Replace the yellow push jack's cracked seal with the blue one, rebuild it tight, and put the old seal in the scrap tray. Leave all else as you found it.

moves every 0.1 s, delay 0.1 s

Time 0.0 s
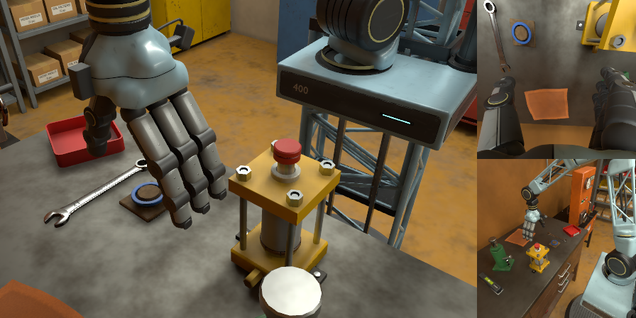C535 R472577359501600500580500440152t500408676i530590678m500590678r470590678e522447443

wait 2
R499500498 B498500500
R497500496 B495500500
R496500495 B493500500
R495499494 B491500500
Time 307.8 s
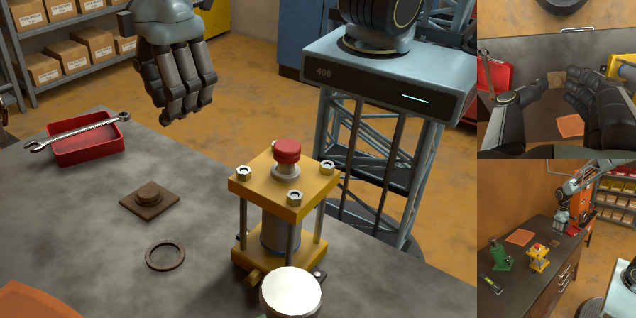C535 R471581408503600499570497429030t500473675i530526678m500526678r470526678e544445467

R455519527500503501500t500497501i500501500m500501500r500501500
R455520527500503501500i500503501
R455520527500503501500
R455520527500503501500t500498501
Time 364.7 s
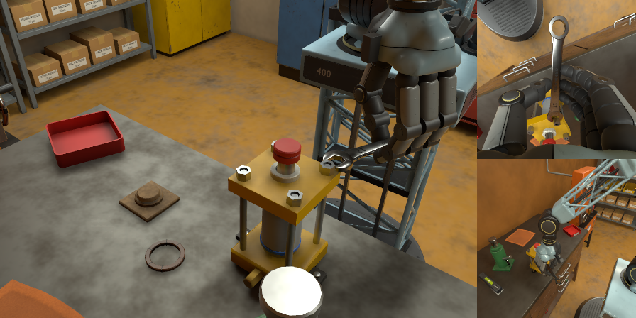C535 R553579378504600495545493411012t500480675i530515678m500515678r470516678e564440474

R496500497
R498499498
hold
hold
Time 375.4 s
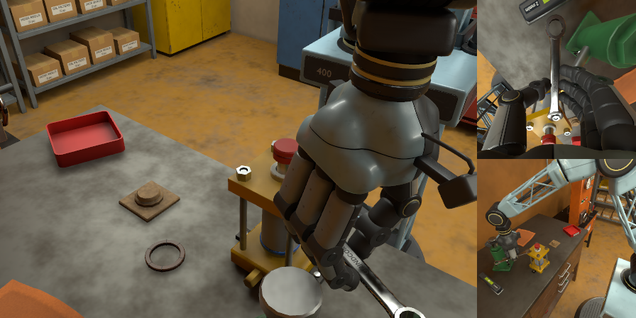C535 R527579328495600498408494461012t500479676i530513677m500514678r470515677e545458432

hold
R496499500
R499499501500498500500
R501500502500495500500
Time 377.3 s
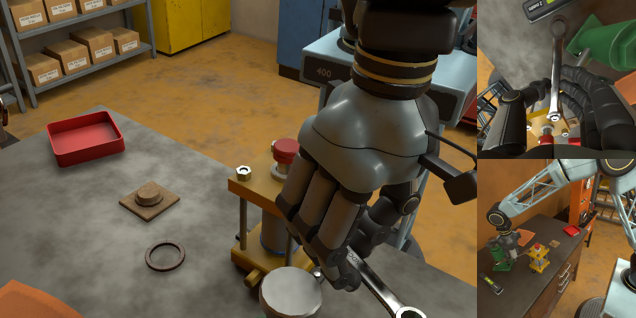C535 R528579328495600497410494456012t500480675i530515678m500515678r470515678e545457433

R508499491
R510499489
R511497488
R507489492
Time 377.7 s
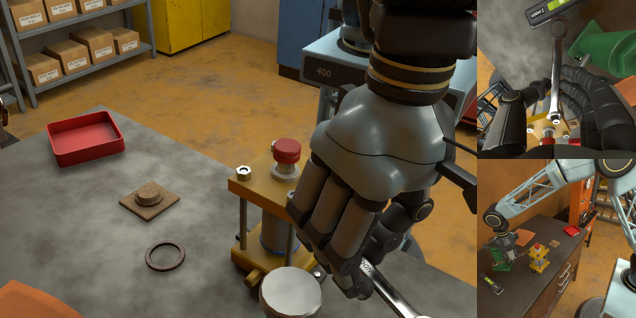C535 R531579325495600497410494456012t500480675i530515678m500515678r470515678e545458431

R503479497
R500465501
R500454501
R499448501500499500500
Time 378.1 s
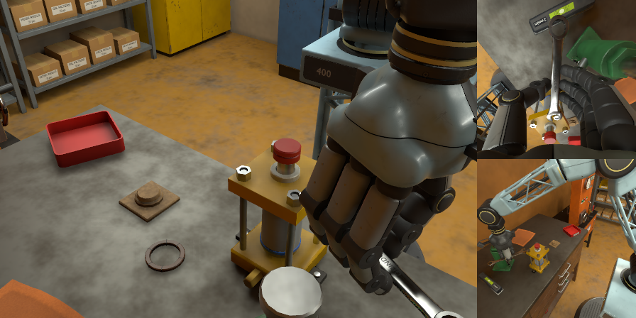C535 R532571323495600497410494456012t500480675i530514678m500515678r470515678e547457432

R496449503500496500500
R488461510501488500500
R479475518501480500500
R468492527501474499500
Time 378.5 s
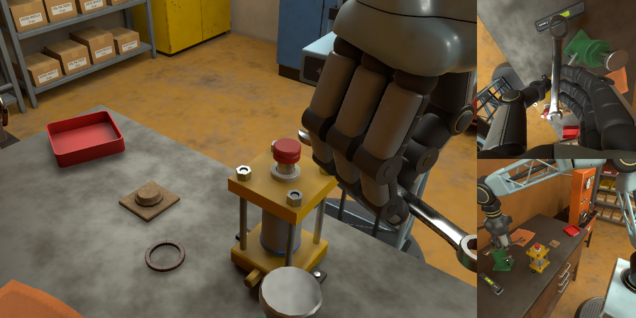C535 R531551325495600497414494449012t500480675i530515678m500515678r470515678e549453438

R459504534500472499500
R455513538500472499500e483495526
R455515537501474500500e483496524
R457517536501475500500
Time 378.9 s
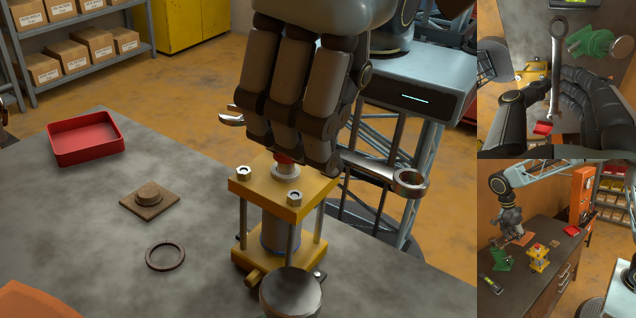C535 R515552337497600495439495421012t500480675i530515678m500515678r470515678e544450449

R457519536501476500500
R457520536501477500500
R457521536501478500500
R458522535501478500500
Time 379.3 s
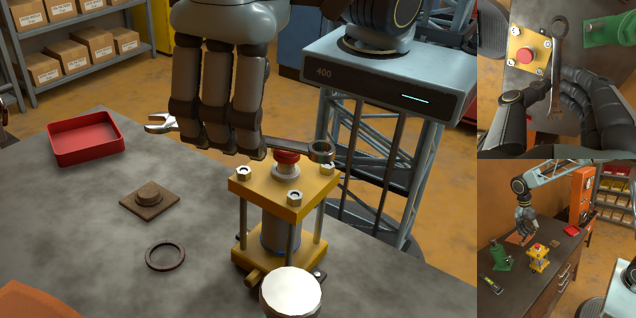C535 R498559352499600495469495405012t500480675i530515678m500515678r470515678e538449456

R458523536501478500500
R458524535500478500500
R459524535500478501500
R459525534501478501500e474508513
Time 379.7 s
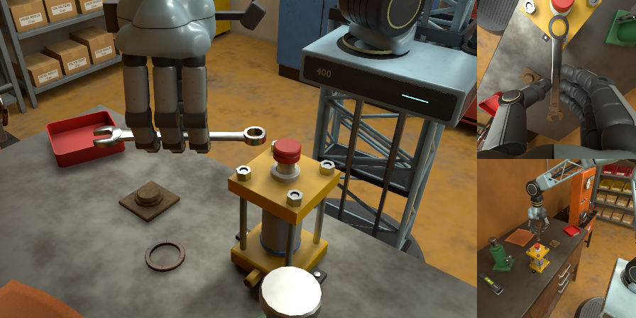C535 R480569366502600496500496400012t500480675i530515678m500515678r470515678e530451462

R460526534501478501500
R460529533501478500500
R461530534501478500500
R462531532500477501500
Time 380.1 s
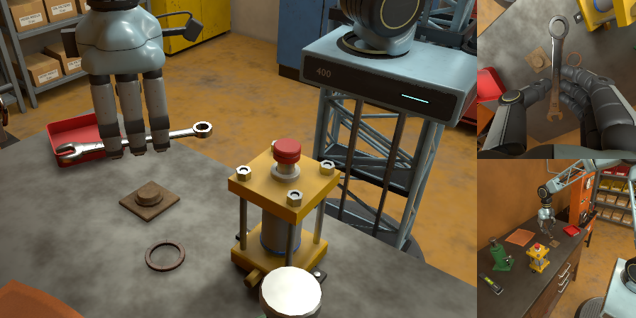C535 R464580380503600497531496405012t500480675i530515678m500515678r470515678e518455467

R462533531500477501500
R466535529501477501500
R469536526501478501500
R477534520500481501500
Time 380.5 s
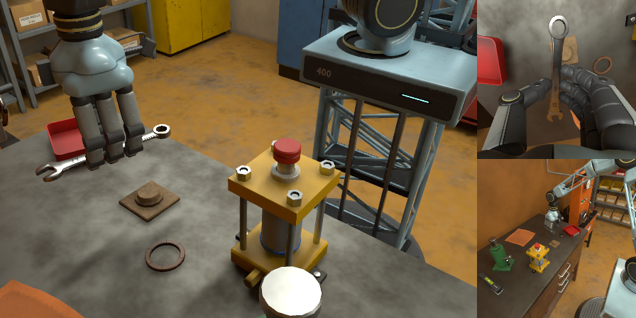C535 R449594393503600498560496420012t500480675i530515678m500515678r470515678e505461472

R484530514500484501500
R492523507500490501500
R496519503500495501500
R498516501500498501500
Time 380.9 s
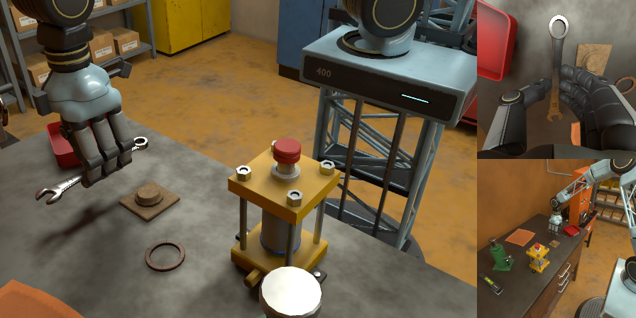C535 R441606399503600499577497436012t500480675i530515678m500515678r470515678e496468474

R500516501500499500500
R500515500
R500513501
R500509500
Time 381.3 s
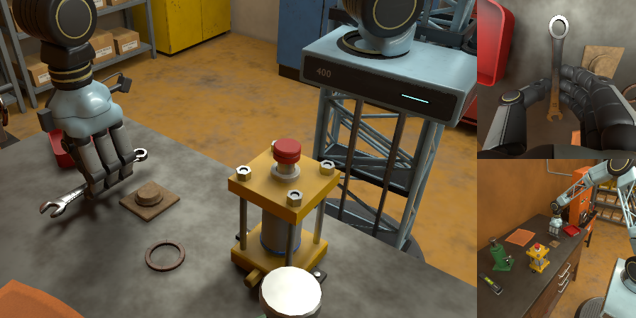C535 R441613400503600499578497438012t500480675i530515678m500515678r470515678e493471473

R501505500
hold
hold
R501503499t500512496i500494498m500493498r500494498
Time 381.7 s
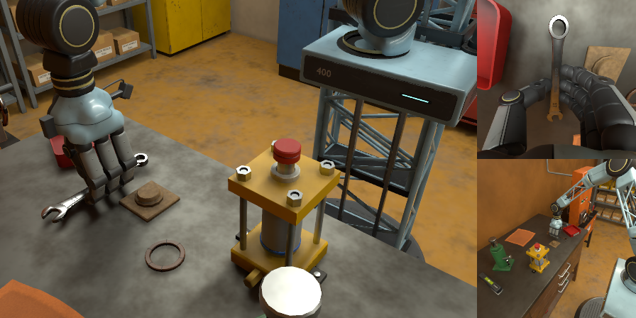C535 R441615400503600499578497438012t500480675i530515678m500515678r470515678e492472472

Rt500499500i500499500m500499500r500499500
Ri500501500m500501500r500501500
R500503500t500499500
Rt500499500i500501500m500501500
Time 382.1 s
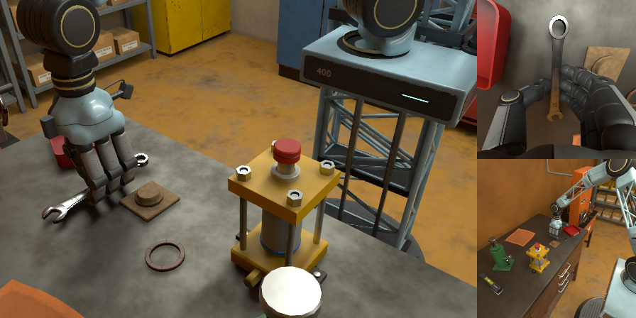C535 R441615399503600499578497438014t500479675i530516679m500516679r470517678e492472472

Rm500501499r500501499
Rt500494501i500505500m500505500r500505500
Rt500492501i500509500m500509500r500507500
Rt500491502i500510500m500508500
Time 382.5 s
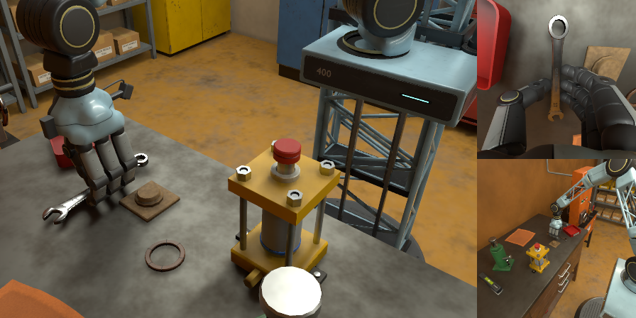C535 R441616400503600499578497438016t500479675i530517678m500518678r470519678e492472472

R500502500t500490502m500506500r500503500
Rt500490502i500503500m500502500r500501500
Rt500490502i500499500m500499500r500499500
Ri500497500m500498500
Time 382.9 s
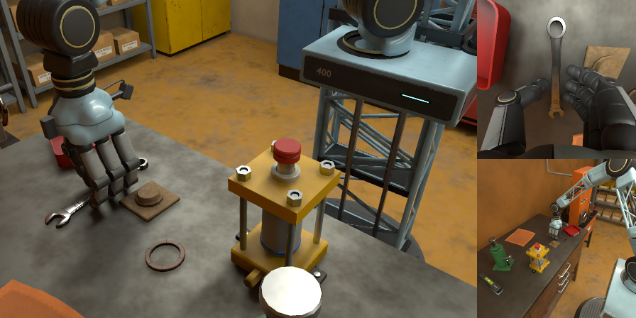C535 R441616399503600499578497438029t500474675i530526678m500526678r470524678e492472472

hold
R500498501t500493502e498501504
R500490501
R500480500t500498501
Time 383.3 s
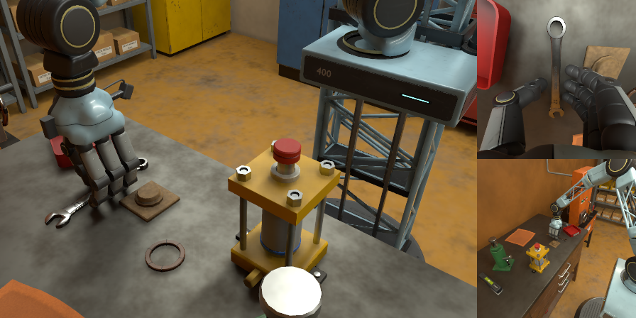C535 R441615400503600499578497438032t500469676i530524678m500524678r470524678e492472472

R500472500t500505500
R500473500t500507499
R500478500t500507499
R500486499
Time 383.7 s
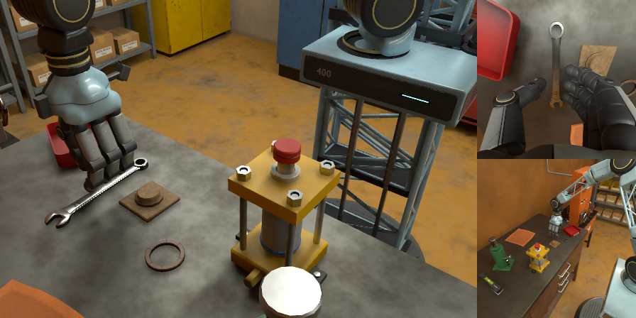C535 R441606400503600499578497438031t500470677i530524678m500524678r470524678e496468475

R500492500
hold
hold
hold
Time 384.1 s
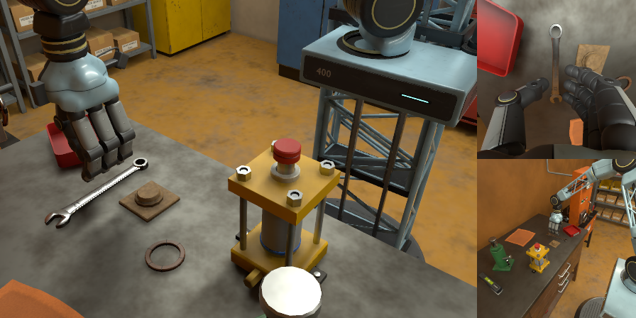C535 R441602400503600499578497438027t500474676i530524678m500524678r470524678e497467476

Ri500501500r500501500
R500499500t500491504i500514503m500509503r500514503
Rt500469507i500547504m500531506r500547505
Rt500448504i500576493m500552503r500576493
Rt500444497i500580478m500555497r500580478
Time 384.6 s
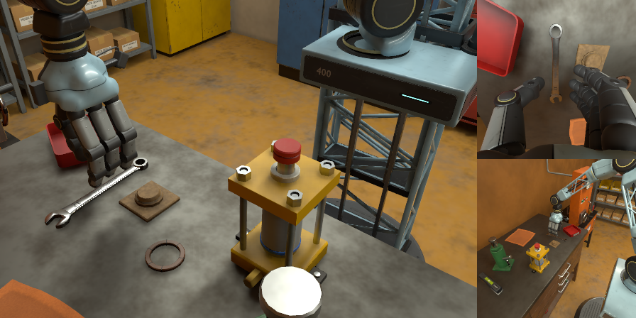C535 R441602400503600499578497438063t500457681i530553684m500543683r470553684e497467476

Ri500556475m500538494r500556475
Rt500477493m500518495
Rt500489496i500511491r500511491
Rt500495498
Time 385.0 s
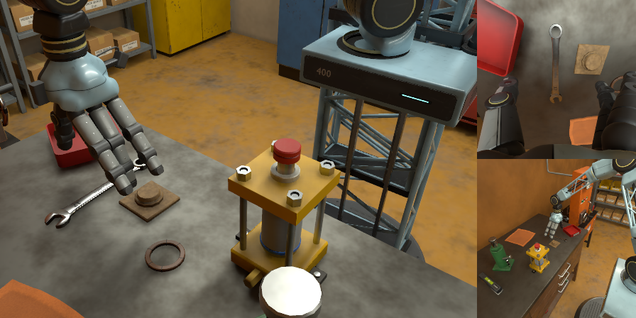C535 R441602400503600499578497438152t500410677i530622659m500590679r470622660e497467476

Rt500500499m500499499
R500500499500501500500t500505500m500495500
R501500499500503500500t500508500m500492500
R502500498500505500500t500509500m500491500
